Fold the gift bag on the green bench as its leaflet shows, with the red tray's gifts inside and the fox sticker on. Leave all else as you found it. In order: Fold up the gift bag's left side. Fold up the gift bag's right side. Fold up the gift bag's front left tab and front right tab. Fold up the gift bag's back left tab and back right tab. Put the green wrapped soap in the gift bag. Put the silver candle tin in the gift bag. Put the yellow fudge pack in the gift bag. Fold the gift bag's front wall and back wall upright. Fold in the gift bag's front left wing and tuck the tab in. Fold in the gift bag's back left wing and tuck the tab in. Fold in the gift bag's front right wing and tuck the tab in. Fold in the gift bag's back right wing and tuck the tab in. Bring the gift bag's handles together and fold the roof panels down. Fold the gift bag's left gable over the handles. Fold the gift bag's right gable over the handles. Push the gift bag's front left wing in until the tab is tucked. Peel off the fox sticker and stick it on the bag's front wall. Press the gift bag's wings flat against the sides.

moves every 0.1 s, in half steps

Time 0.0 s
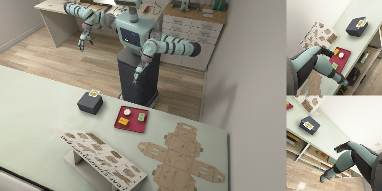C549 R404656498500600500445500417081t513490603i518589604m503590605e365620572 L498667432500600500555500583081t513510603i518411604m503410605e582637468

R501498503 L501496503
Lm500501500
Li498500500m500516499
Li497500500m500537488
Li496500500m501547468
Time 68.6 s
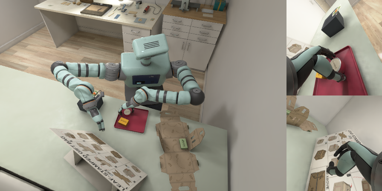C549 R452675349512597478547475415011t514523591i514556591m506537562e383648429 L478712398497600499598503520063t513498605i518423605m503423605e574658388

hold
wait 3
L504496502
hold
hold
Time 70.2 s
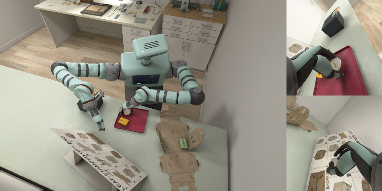C549 R452675349512597479547475415011t514523591i514556591m506537562e383648429 L478711397497600499598503520041t513489605i518435605m504435605e574657388

Lt501489498i500506499m500503499
Lt501490499
L503484503t501489499i499508499m500505500
L503462503
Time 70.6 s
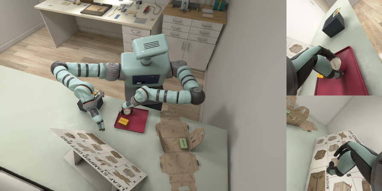C549 R452675349512597479547475415011t514523591i514556591m506537562e383648429 L478709398497600499598503520039t513488604i518436605m503435605e574657388

L518452493500492500500
L549454478500478500500
L577462464500466500500
L595474455500456500500
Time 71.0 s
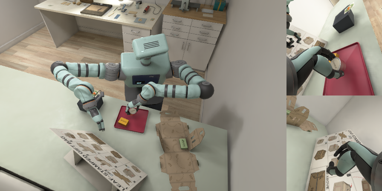C549 R452675349512597478547475415011t514523591i514556591m506537562e383648429 L490701391497600499592504539039t513488605i517436605m503436606e584649392

L603480450500450500500
L603482450500446500500
L602482447501444498500
L603482445501442498500
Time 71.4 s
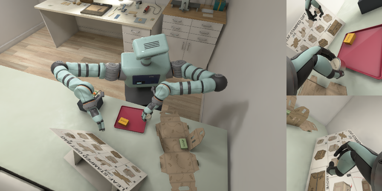C549 R452675349512597478547475415011t514523591i514556591m506537562e383648429 L513697379497600498569504573039t513488605i517436605m503436606e602644402

L602484443498442499500
L599486439498444499500
L597488434501444498500
L591490429501446498500
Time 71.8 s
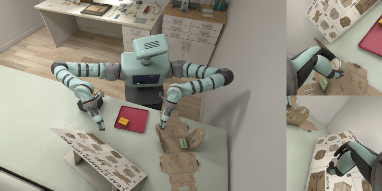C549 R452675349512597478547475415011t514523591i514556591m506537562e383648429 L534694365498600497532503595039t513488605i517436605m503436606e613642411

L583492421499448497500
L579496412499448497500e497500497
L562510425498458499500t500488498i500507499m500504499e488502488
L538534449498472499500e489518480
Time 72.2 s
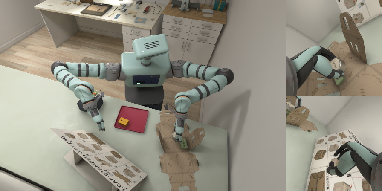C549 R452675349512597479547475415011t514523591i514556591m506537562e383648429 L549696348499600497499503600039t513488605i518436605m503436606e614642411

L519538471498486499500e489520480
L509518491498494499500e494512489
L504502502
hold
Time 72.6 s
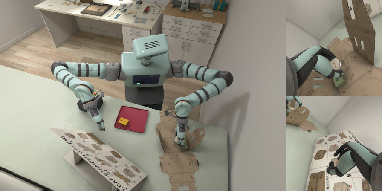C549 R452675349512597478547475415011t514523591i514556591m506537562e383648429 L551700345500600496494504600039t513488604i518436605m503436606e613645409

hold
L499518502
L501538503
L502542501
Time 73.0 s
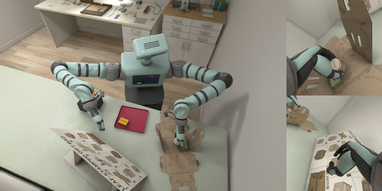C549 R452675349512597479547475415011t514523591i514556591m506537562e383648429 L551706345500600496494504600039t513488604i518436605m503436606e613647408

L501534503
L500524504
L501514503
hold
